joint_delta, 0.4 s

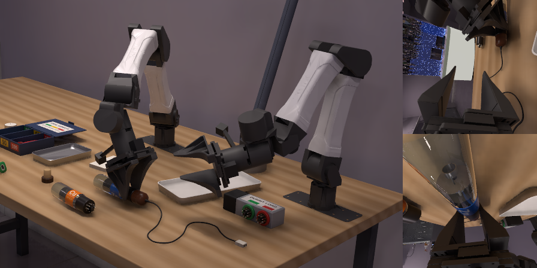R joints 34 34 85 43 64 -57, 420 -6 19, -2 52 -86, -100 -8 -3, 33. L joints 7 -13 157 -35 62 88, 387 140 128, 77 -57 -29, -31 7 -95, 58. Camera 1353 1193 631, -67 -69 -29, -73 69 5

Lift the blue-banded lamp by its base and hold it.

R504470467548514546490 L605500519469596536500
